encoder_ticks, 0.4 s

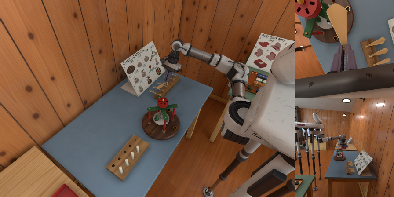R joints 79 94 -78 92 -69 95 115, 702 -225 282, 4 30 -95, 99 -14 0, 5. Torso joints 666. Base. Camera 310 548 990, 40 -57 -72, -82 -58 0
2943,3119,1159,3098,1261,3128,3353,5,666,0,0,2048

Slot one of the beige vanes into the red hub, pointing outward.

2929,3159,1212,3264,1339,3117,3460,0,666,0,0,2048
